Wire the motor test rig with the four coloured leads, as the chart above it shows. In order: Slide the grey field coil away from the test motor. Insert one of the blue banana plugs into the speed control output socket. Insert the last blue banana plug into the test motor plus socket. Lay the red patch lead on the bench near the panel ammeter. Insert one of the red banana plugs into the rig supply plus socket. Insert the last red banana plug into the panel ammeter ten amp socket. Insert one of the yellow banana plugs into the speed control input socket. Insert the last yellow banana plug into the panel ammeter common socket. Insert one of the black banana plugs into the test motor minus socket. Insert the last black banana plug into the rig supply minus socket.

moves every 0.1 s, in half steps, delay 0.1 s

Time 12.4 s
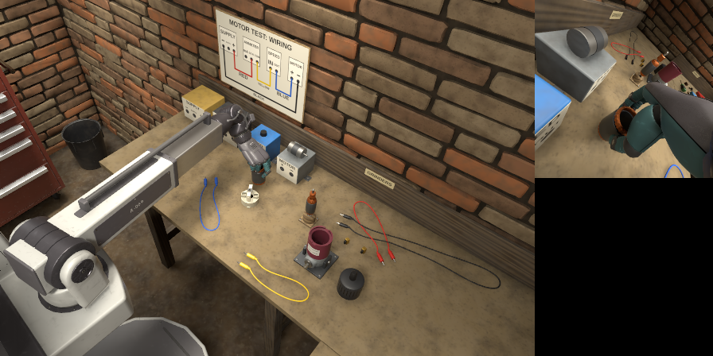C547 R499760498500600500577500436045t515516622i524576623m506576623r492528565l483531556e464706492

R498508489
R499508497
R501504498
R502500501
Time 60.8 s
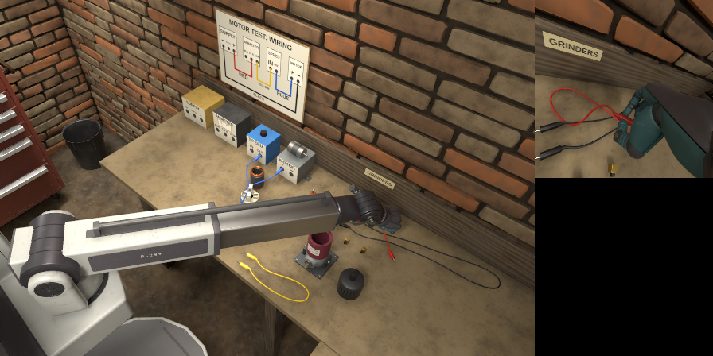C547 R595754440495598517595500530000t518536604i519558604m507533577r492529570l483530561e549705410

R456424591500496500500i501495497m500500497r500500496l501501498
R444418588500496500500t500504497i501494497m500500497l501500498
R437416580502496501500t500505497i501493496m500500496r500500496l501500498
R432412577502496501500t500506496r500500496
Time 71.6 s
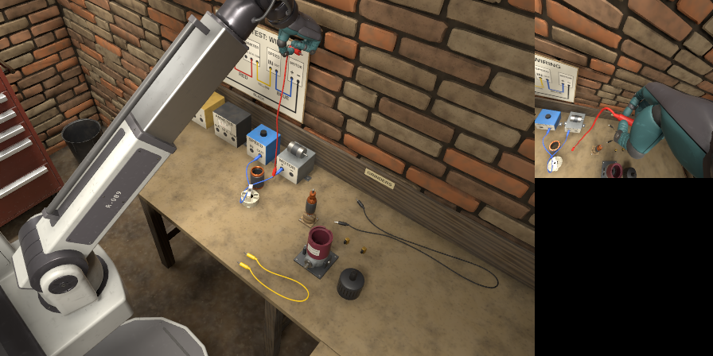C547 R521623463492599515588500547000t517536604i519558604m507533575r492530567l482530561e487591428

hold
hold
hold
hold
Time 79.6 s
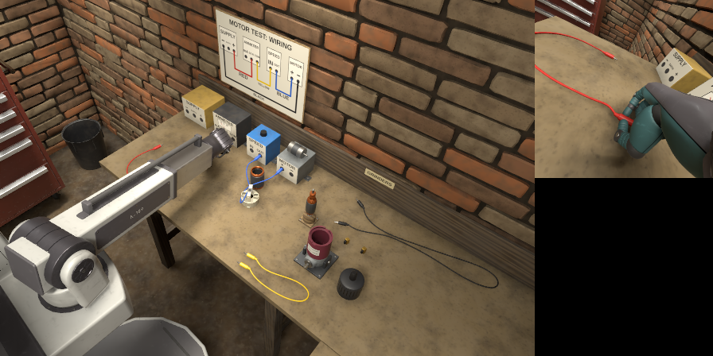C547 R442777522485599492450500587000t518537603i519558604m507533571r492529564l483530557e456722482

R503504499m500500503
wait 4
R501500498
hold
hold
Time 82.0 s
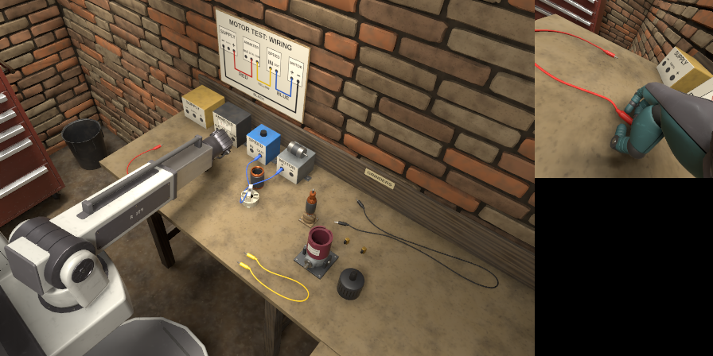C547 R442778521485599492450500587008t518529604i518567605m506535584r491532573l482532565e456723482

R501494498500502500500i499499500l500501502
R501486498500508500500r500500502
R501478498500520500500
R501470496500534500500l501500501
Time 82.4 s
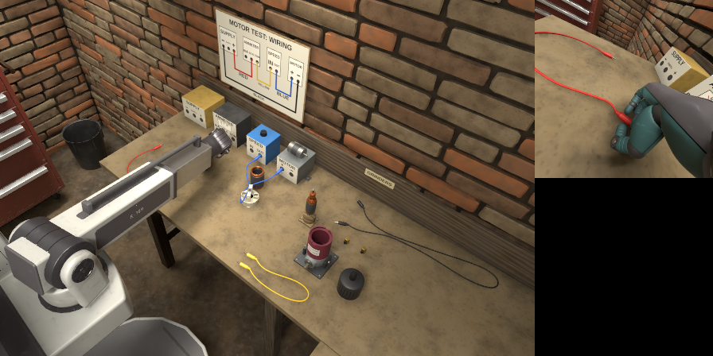C547 R442776521485599492454500589008t518529604i518566605m506536587r491532577l481533568e455722481

R495468489500550500500r500500501l501499502
R491472484500562500500
R488480482500568500500l500500501
R486486481500572500500l500500501
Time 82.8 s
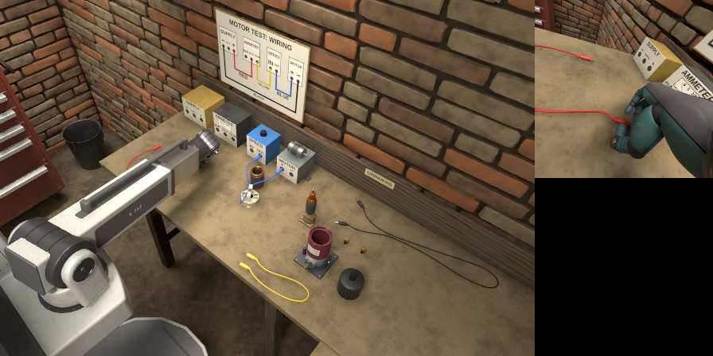C547 R441770519483598498491500600008t518529604i518566605m506536587r492532578l482532570e447716472

R485492480500570500500
R486494481501564498500
R490496486501550498500
R494498491500534500500
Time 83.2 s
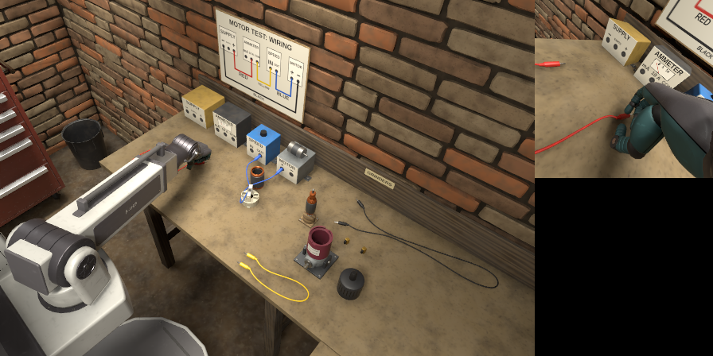C547 R437768516484598507538500592008t518529604i518566605m506536587r492532578l482532571e431714463

R498498496500518500500
hold
R503500499
hold
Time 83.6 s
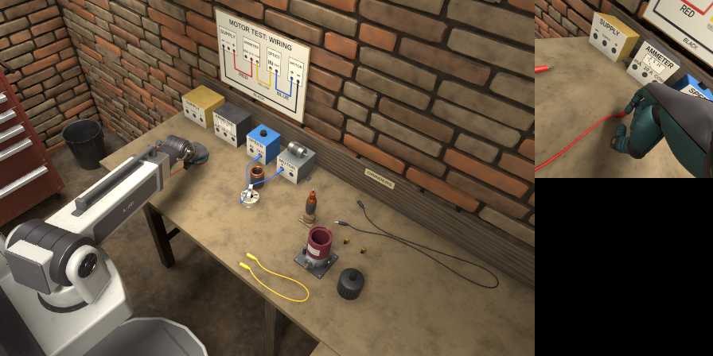C547 R437768515485599509549500587008t518529604i518566605m506536587r492532578l482532571e426713462

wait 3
B500507500
B501518500
B501531501
B502542501
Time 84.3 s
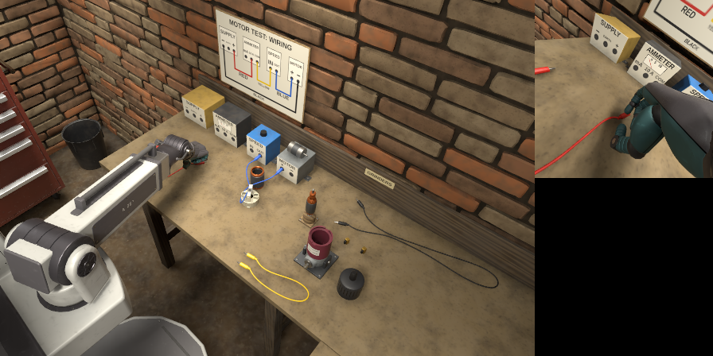C547 R435768517485598509549500587008t518529604i518566605m506536587r492532578l482532571e424713464

B502550501
B502555501
B502557501
B502557501
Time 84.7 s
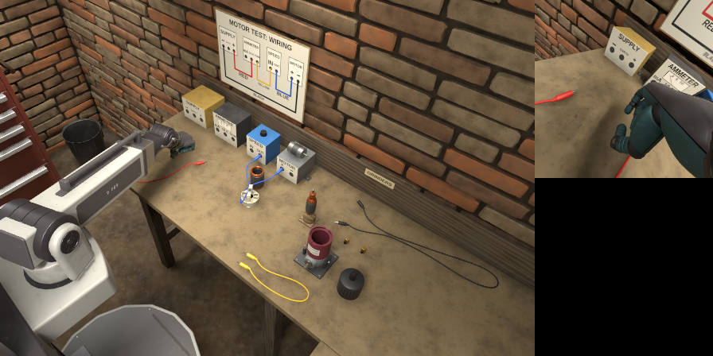C547 R422768530485598509548500587008t518529604i518566605m506536587r492532578l482532571e409713479

B502553501
B502545500
B502535500
B501522500
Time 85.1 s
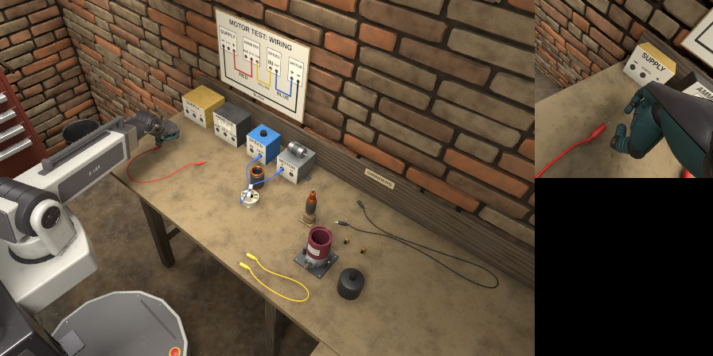C547 R404768548485599508548500588008t518529604i518566605m506536587r492532578l482532571e394713494

B500509500
hold
hold
hold
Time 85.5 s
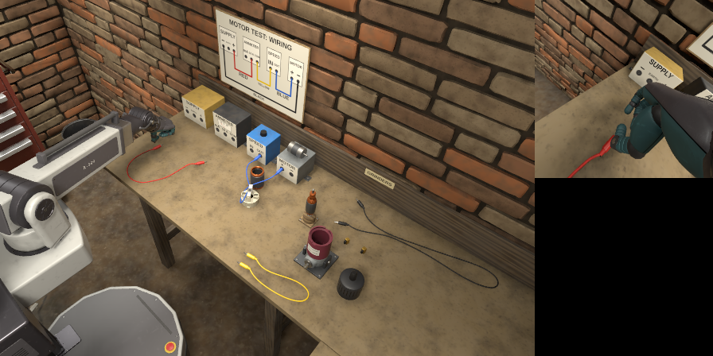C547 R400768552485599509548500588008t518529604i518566605m506536587r492532578l482532571e390713498

hold
R501500498500508500500
R499498494500518500500
R495498489500534500500
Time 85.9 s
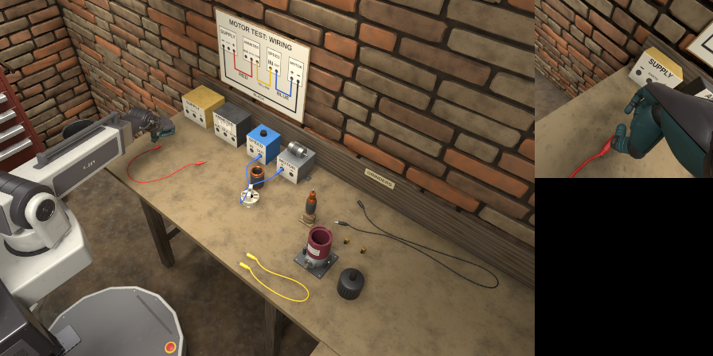C547 R400768552485599509550500587008t518529604i518566605m506536587r492532578l482532571e389713498

R490496486500548500500
R490496483499562502500
R488496482499572502500
R488494482500576500500
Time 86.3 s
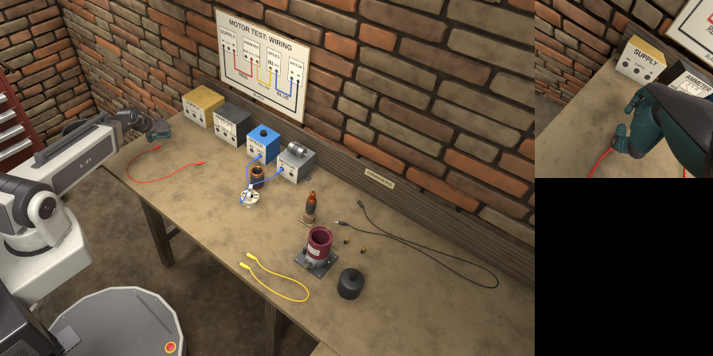C547 R398767549488598513575500566008t518529604i518566605m506536587r492532578l482532571e380713498

R488492482500576497500
R488494482498576499500
R485496482500576500500
R485496482499578502500
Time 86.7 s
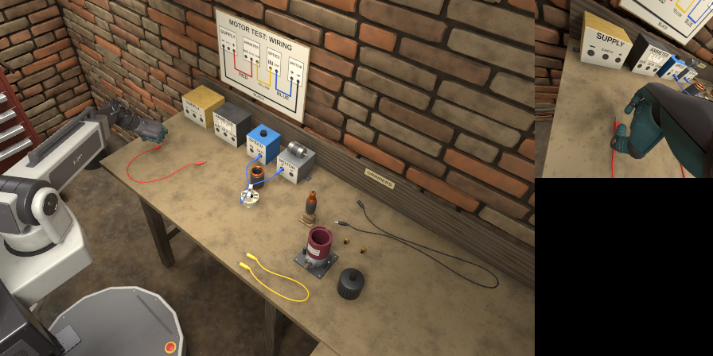C547 R396766545497598518599500517008t518529604i518566605m506536587r492532578l482532571e368712504

R488496482497576500500
R487498484497576500500
R489500485499574502500
R491506489499568502500
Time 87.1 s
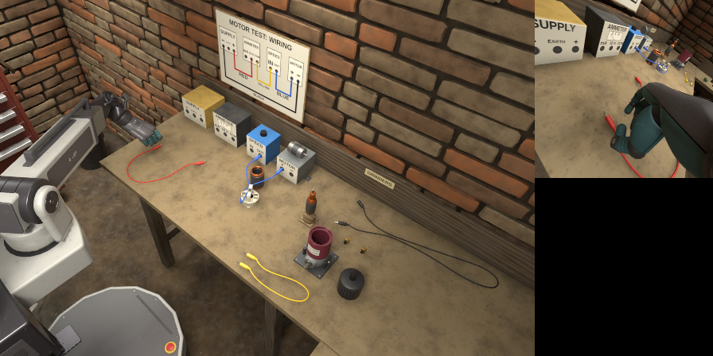C547 R393765541508598517592500462008t518529604i518566605m506536587r492532578l482532571e362711516

R493510493498560503500
R495512497498542503500
R498510499498526503500
R501506498497512500500
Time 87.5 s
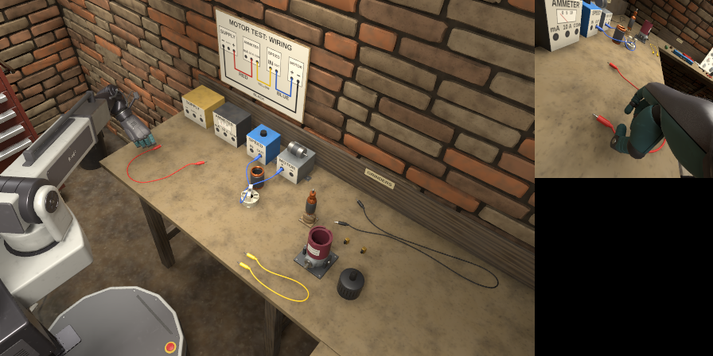C547 R391766540513598513569500427008t518529604i518566605m506536587r492532578l482532571e362713526

R503502500499504502500
hold
hold
R507508505
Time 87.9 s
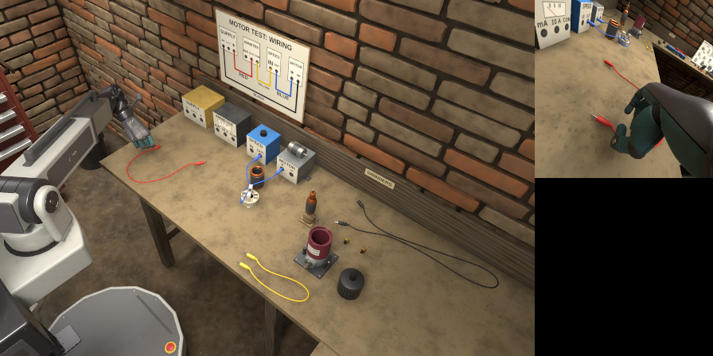C547 R391767539513598511564500423008t518529604i518566605m506536587r492532578l482532571e363713528

R514518512
R519528518500498500500
R520532521
R516534516
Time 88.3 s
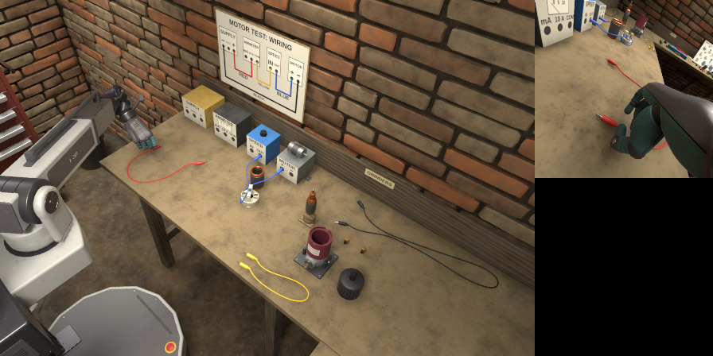C547 R393770542513598511565500424008t518529604i518566605m506536587r492532578l482532571e365716530

R510532510
R507524505
R506516502
R504510501
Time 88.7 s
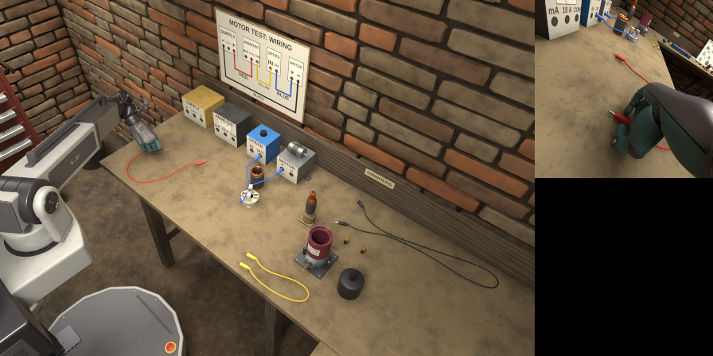C547 R395777544513598511565500424008t518529604i518566605m506536587r492532578l482532571e367722533

hold
Ri500501501
Rt500500501
Rt500501501i500499501
Rt500505500i501496500
R502506501
Ri501496500
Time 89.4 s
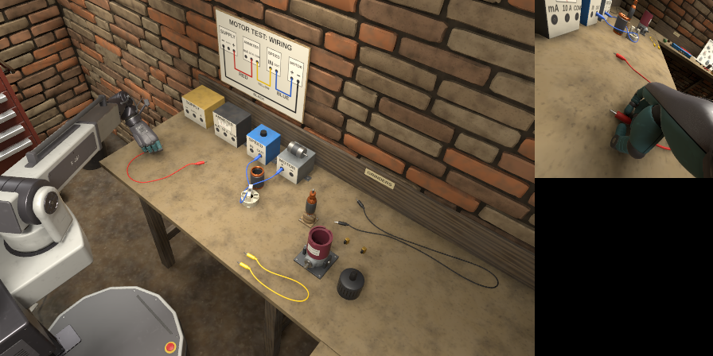C547 R395778544513598511565500424006t518530604i518565605m506536587r492532578l482532571e367723533

Ri500496500
Rt500502501i500496500
Rt500502501i500496500
Rt499503501i500496499
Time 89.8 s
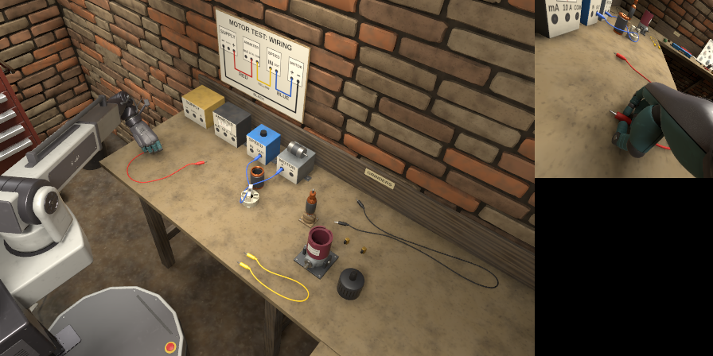C547 R395778544513598511565500424000t518534603i519559604m506536587r492532578l482532571e367723533

R503504500t499500500i500499499
R503496500t500503499i501497498m500499498r500499497l501500498
R503484500t500505497i501494496m500498496r500499496l502499496
R504468501500498500500t501506497m500498496r500499496
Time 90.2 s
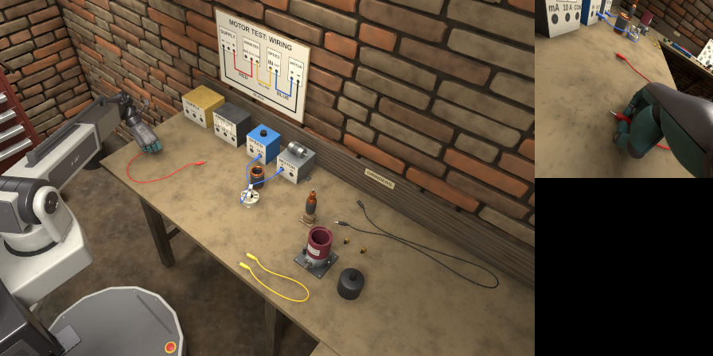C547 R395778544513598511565500424000t518535603i519558603m506536586r492532578l482532570e367723533

R509454504i501494497m500498496r500499496l502499496
R524442512500494500500t500503499i501496498m500498496r500499496l502499496
R539440520500492500500t500502499i501496499m500498496r500499496l501499496
R561452531500490500500m500499496r500499496l501500497
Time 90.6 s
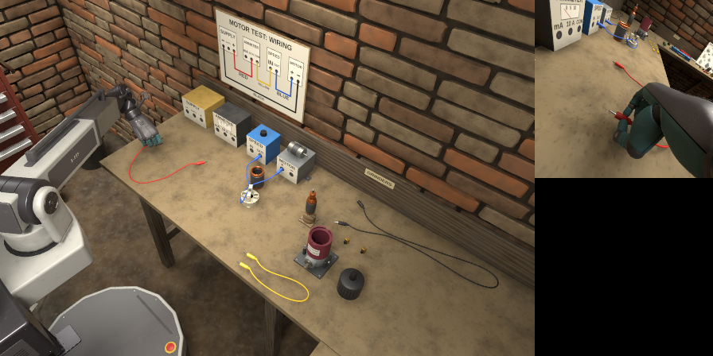C547 R397769545513598512567500426000t518536603i519558603m507533581r492530573l483531565e368715533

R579470541500488500500i501495498m500499496r500499496
R586494548500488500500t500503498i501494497r500499496l500500498
R583516548500488500500t500504497i501494496m500500496r500499496l500500498
R571530545501490498500t500505497i501493496m500500497r500499496l500500498
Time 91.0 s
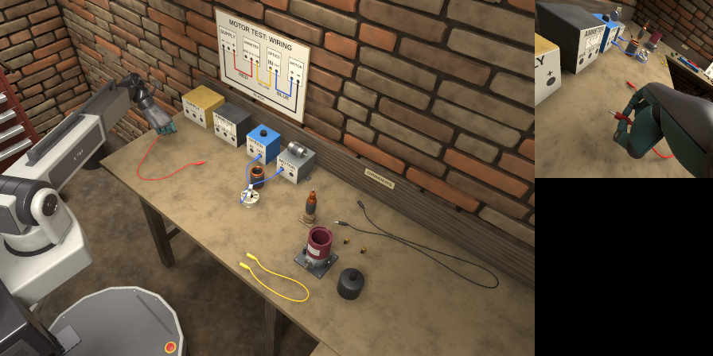C547 R412762553511599512572500431000t518536604i520558604m507532577r492529570l483530561e380709539

R554534538501492498500t500506496i501493495m500500497r500500496l501501498
R532526527i501492496m500500497r500500496
R520516517501498498500m500500497l501501499
R510508507t501505497i501494497r500500497l500500499
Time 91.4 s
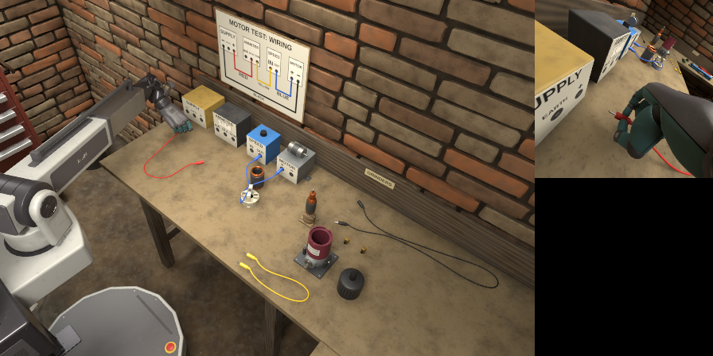C547 R423768562511599513576500435000t518537604i520557604m507532573r492529566l483531558e390715546

R503504502500498500500t500503498i500496498m500501498
Rt500502498i500497498m500501501r499501499l500500502
R501500498m500501503r499501501l501500503
Rl501500504
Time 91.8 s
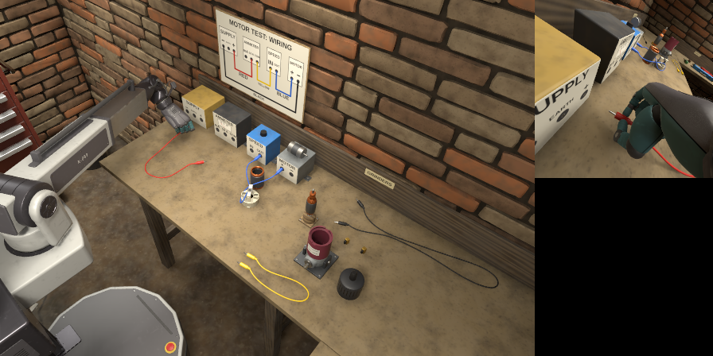C547 R424769563511599513577500436000t518537604i519558604m507533571r492529564l483531557e390716547

R504500501m500500503r500500501
R514500515500502500500
R525500527
R530500533503502500500
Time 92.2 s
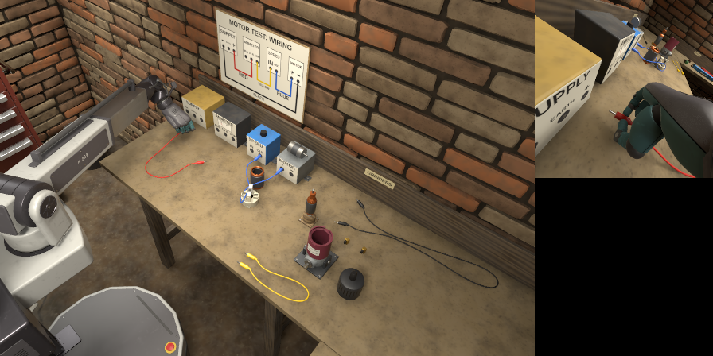C547 R425769564511599513577500436000t518537604i519558604m507533574r492529567l483531559e391716548

R531500532503504500500
R524498524
R519498518
R514500512
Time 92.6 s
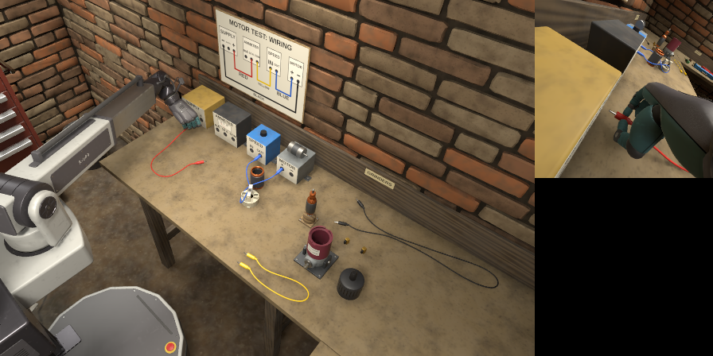C547 R431769570512598514575500434000t518537604i519558604m507533574r492529567l483531560e396716555

R510500510
R509500509501500498500
R509500509
R505500506
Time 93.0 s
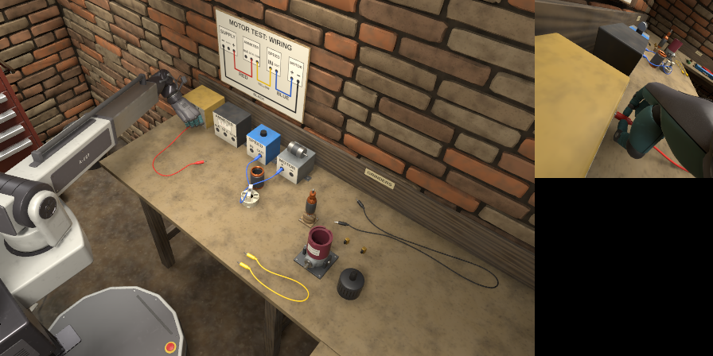C547 R433769573512598514575500434000t518537604i519558604m507533574r492529567l483531560e398716558

Ri501495497
R503500502t501503498i501494497m500500499r500500498l501500500
Rt501504497i502493496m500500497r500500497l501500499
Rt501507496i502491495m500500498
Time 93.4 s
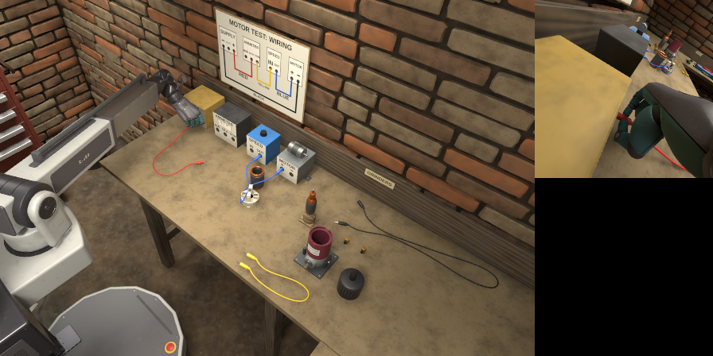C547 R433769574513598514575500434000t517537603i519558604m507533574r492529567l483531559e398716558

Rt502514491i503484489m500500501r499500498l500500501
Rt503521484i504478482m500500501
Rt504522483i505479482m500500499r499500498l501500500
Rt504524482i505479483m500500497r500500497
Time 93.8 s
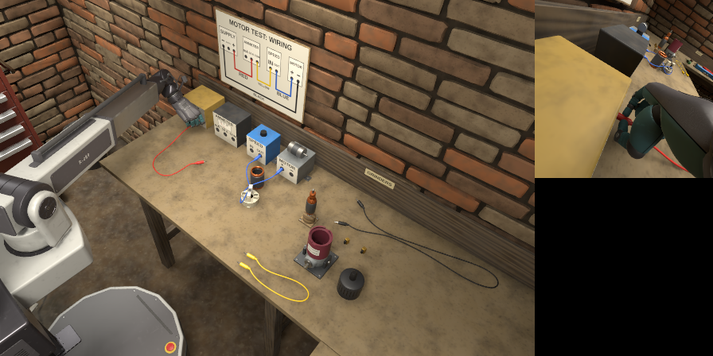C547 R433769574513598514575500434000t517537604i520557603m507533573r492529566l483530558e398716558

R507500505t504524481l501501499
R510500507
R510500510
R510502510
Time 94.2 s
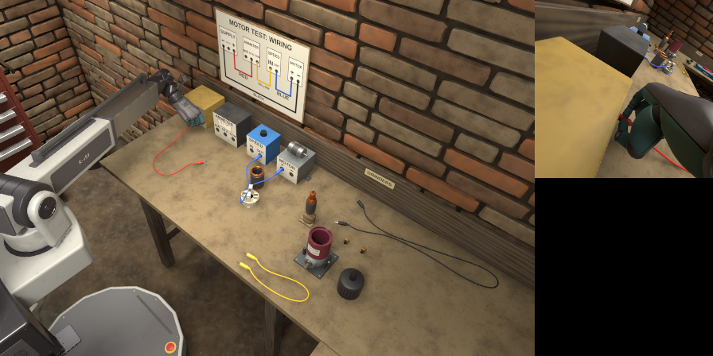C547 R434769574513598514575500434000t517537604i519556603m507533571r492529564l483531557e399716559

R512502511
R512502514
R514502515
R516502516i506478480m500500499
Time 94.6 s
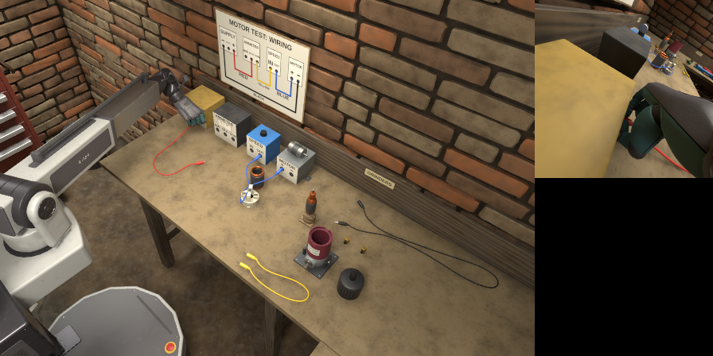C547 R435769575513598514575500434000t515538604i519556604m507533571r492529564l483531557e400717560

R515504518
R515502518
R503502500
R501502498
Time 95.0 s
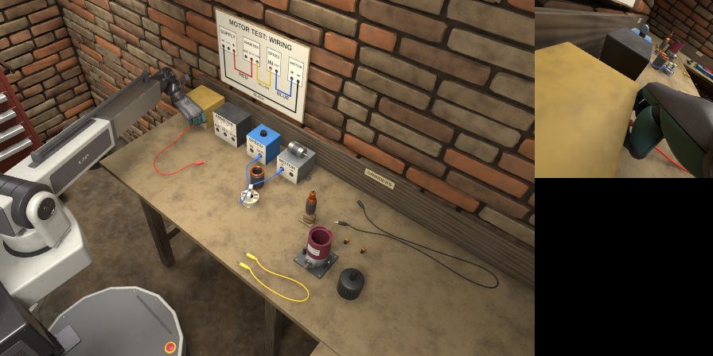C547 R436769576513598514575500434000t514538604i519556604m507533570r492529564l483531557e401717561

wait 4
R502502501
hold
R500502497
hold
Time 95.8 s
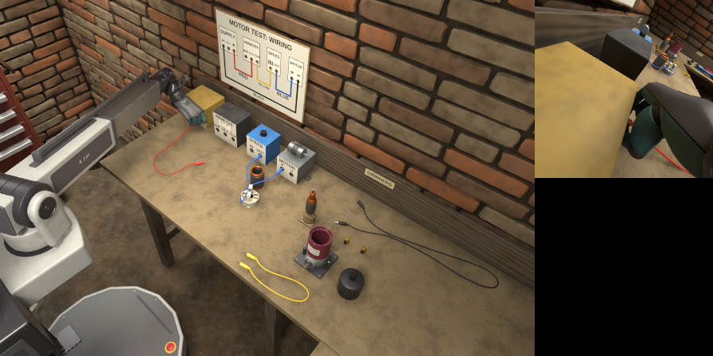C547 R435769576513598514575500434000t515538604i519556604m507533570r492529564l483531557e400716560

R500502497500500500500
hold
hold
R503500500
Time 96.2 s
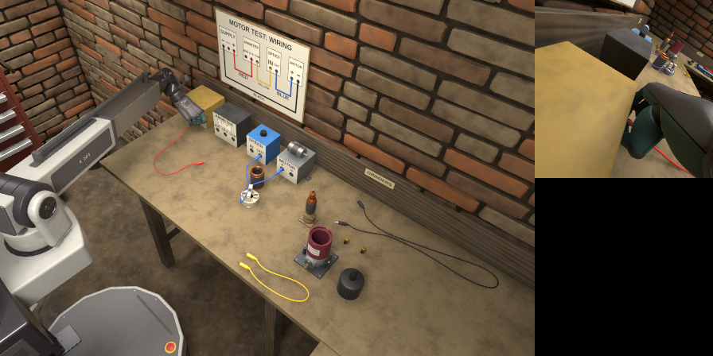C547 R435769576513598514575500434000t516538604i519556604m507533570r492529564l483531557e400716560

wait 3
Rt502515490i503486490r500500499
Rt500503499i500497499r500500499l501500500
R501500498t500499500i500501500r499500500l499500500
Rr499500500l499500500
Rt501499499i500501500r499500500l500500501
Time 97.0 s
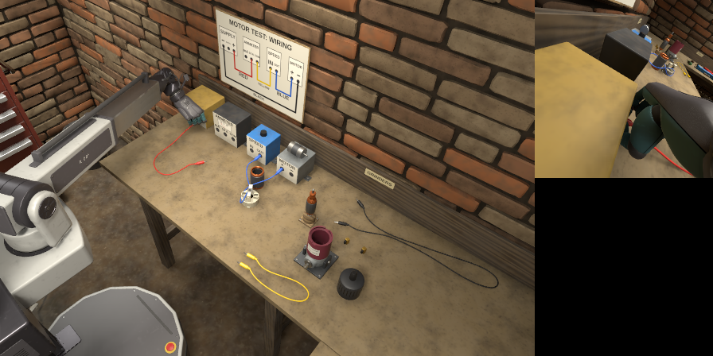C547 R435769576513598514575500434000t515536605i519557604m507533570r492529564l482531557e400716560

Ri500501500r501500500l501500500
Rt500496500i499504501r501500500
Rt500492499i498509501m500502505r500500503l501500504
Rt501490500i498511501m500501510l501499507
Rt501496500i499506501m500500510r499501510l500500506
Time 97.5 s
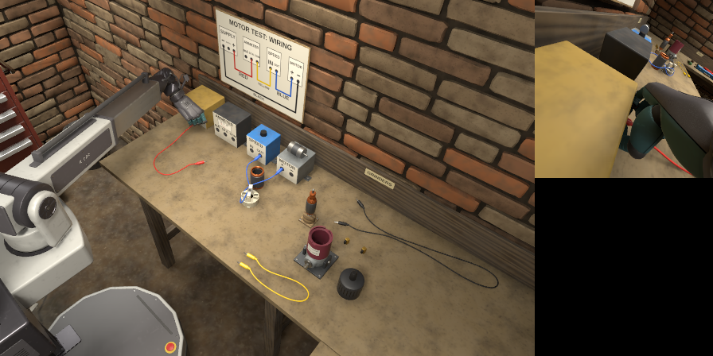C547 R435769576513598514575500434004t516530604i518564605m507534572r492529566l482531559e400716560

Ri500501500m499502509l500501509
Rt501502500r499502506
R500498497m500503505r500501503l500502506
R495494494i500499500m500501503r500501503l500501502
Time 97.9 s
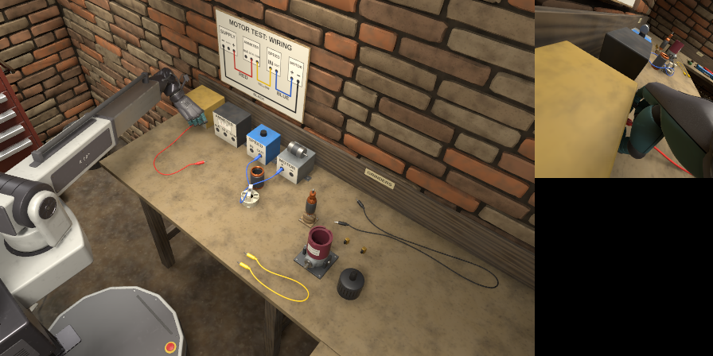C547 R435769576513598514575500434008t517528605i518567605m506535583r491531576l482531567e400716560

R489484488l500501502
R484472477500502500500m500500502l500500502
R482464463499504502500
R483462447499506502500
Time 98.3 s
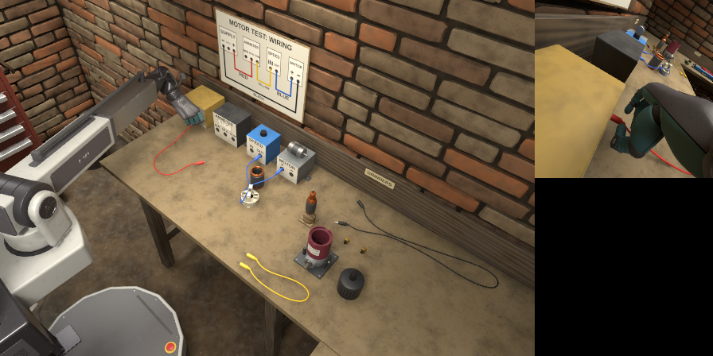C547 R432765572513598514575500433008t517529604i518567605m506536586r491531578l482532570e398713557

R489464429500510500500
R499472407500514500500
R510486392499518502500
R514500383499520502500
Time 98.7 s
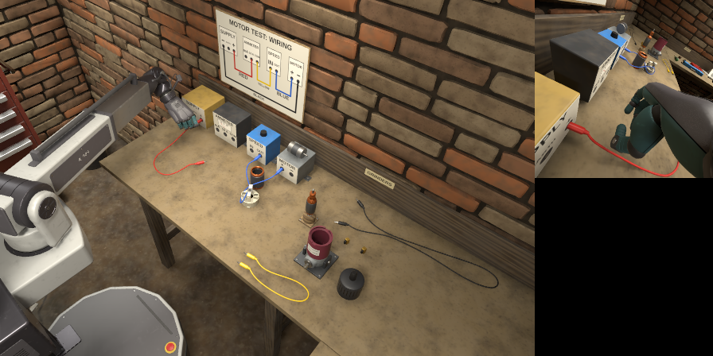C547 R431758555514598513569500428008t517529604i518567605m507536586r491531579l482532570e396707544

R516512379499522502500
R516522382498522503500
R516530389498520503500
R514534407497516500500
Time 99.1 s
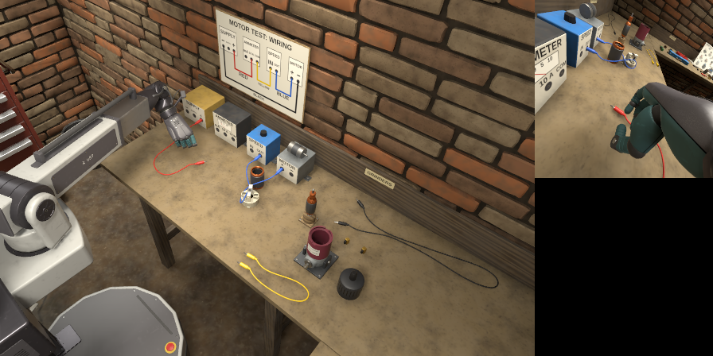C547 R434761530514598511557501418008t517529604i518567605m507536586r491531579l482532570e399708524

R510534429497514500500
R509526460
R505518482500504500500
R502508494500502500500
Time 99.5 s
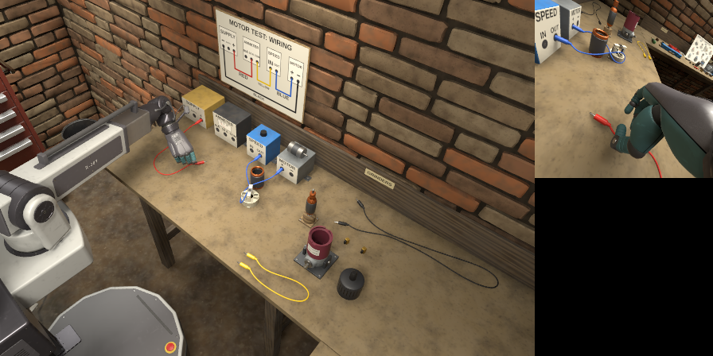C547 R435767518515598509551501414008t517529604i518567605m507536586r491531579l482532570e402713513

hold
hold
R510506507500504500500
R517516514500506500500
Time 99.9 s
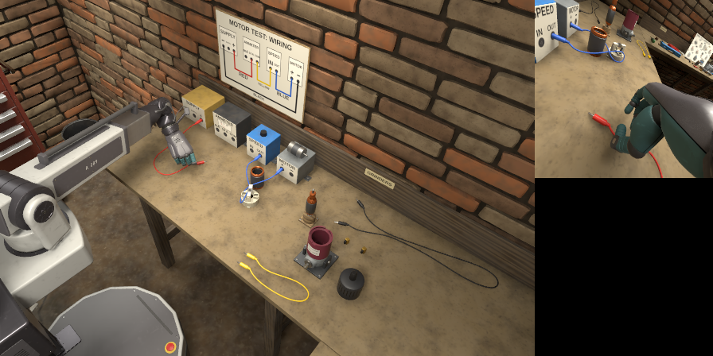C547 R435768517515598509550500413008t517529604i518567605m507536586r491531579l482532570e402714512

R525524520499508502500
R528530522497510500500
R523534519498508499500
R515532510
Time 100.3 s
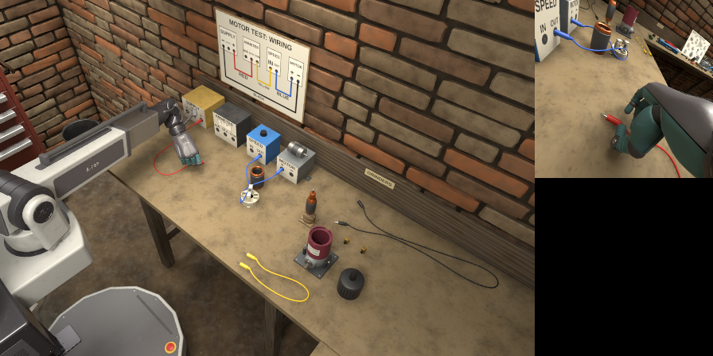C547 R440773521515599507544499410008t517529604i518567605m507536586r491531579l482532570e407718518

R508524503502502501500
R504518501
R504510501500500500500
hold
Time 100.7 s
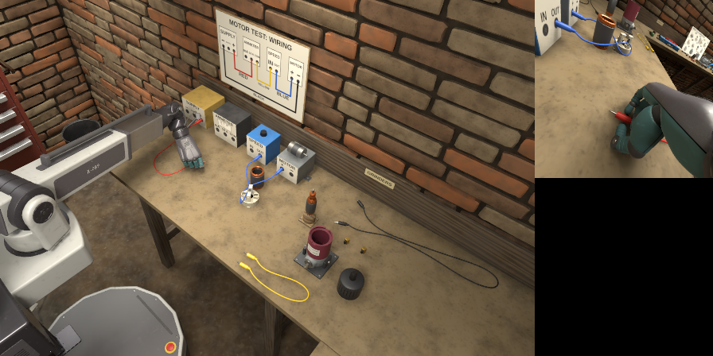C547 R441778522515599507543500410008t517529604i518567605m507536586r491531579l482532570e409723520

hold
R503504500t500503500i500497500
R503506500t500505500i500496500
hold
Ri501496499
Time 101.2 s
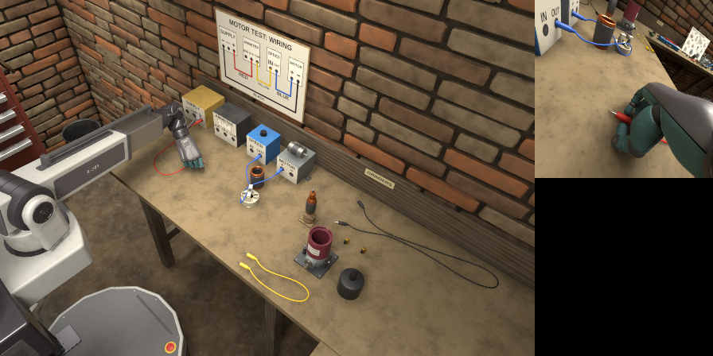C547 R441778522516599507543500410004t517531604i518564604m507536586r491531579l482532570e409723520

Ri501496499
Rt500502501i501496500
Rt500502501i500496500
R503502500t500503501i500496500
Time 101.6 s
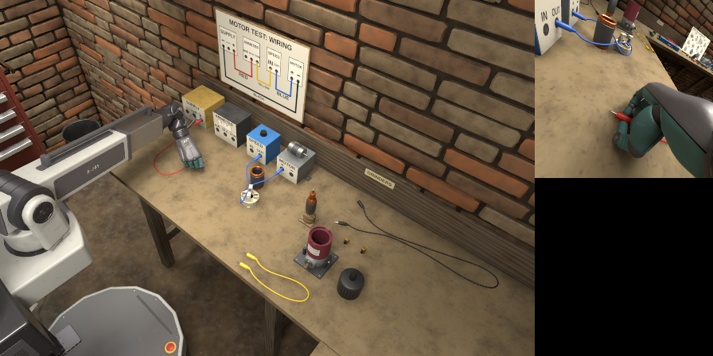C547 R441778522515599507543500410000t518534603i519559604m507536586r491531579l482532570e409723520

R503494500500498500500t500499500i500499499
R503482502500496500500t500502499i500497498m500500498r500500498l501500499
R506464509500490500500t501505497i501495496m500498496r500499496l501499496
R510454517500482500500t501505498i501496498m500498496l502499496
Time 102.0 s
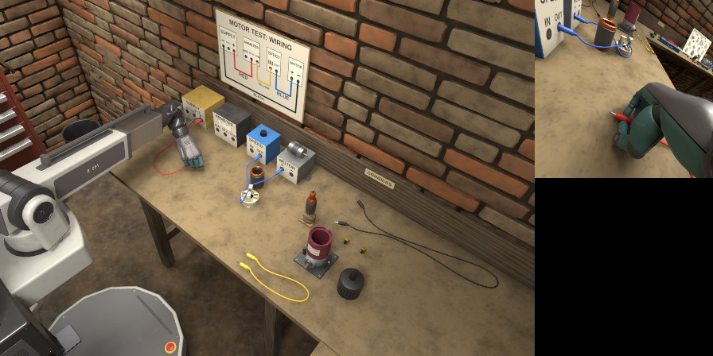C547 R442775523515599508545500411000t517534604i519558604m507536585r491531578l482532570e409721520

R521454537500470500500t500503499m500498496r500499496l502499496
R531464556500460500500m500498496r500499496l501499496
R539482566500458500500m500499496r500499496
R539500564500462500500t500503498i501495497m500499496r500499496l501500497
